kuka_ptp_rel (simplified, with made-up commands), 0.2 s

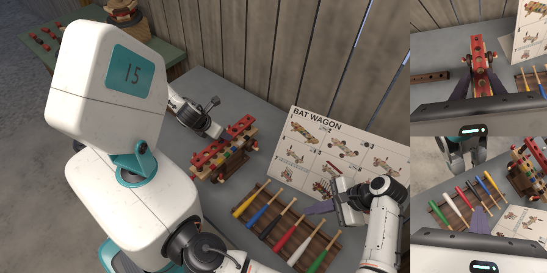R joints 79 69 -76 88 119 -96 64, 413 -320 152, -21 49 -84, 70 68 22, 0. L joints 106 30 -99 128 67 -86 -81, 451 82 189, 56 0 -83, -1 -100 0, 50. Torso joints 327. Base. Camera -34 -402 987, 41 50 -76, 71 -70 -9

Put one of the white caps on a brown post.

R: GRIP(0.5)
L: PTP_REL {A1 1.95, A2 4.41, A3 2.23, A4 -0.23, A5 6.82, A6 -1.79, A7 -2.94}
